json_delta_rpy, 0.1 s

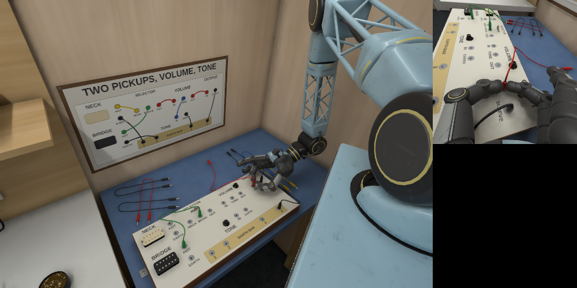R 407 -295 62, 52 66 -54, 81 -59 6, 4, tips 0 -15 159, 30 94 177, 0 12 161, -30 94 177. Base. Camera 182 341 724, 44 -68 -59, -84 -55 2

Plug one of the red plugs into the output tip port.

{"arm": {"position": {"x": -0.1, "y": 0.4, "z": 1.1}, "grip": 0.04, "thumb": {"thumb_x": 0.0, "thumb_y": -1.5, "thumb_z": 0.3}}}
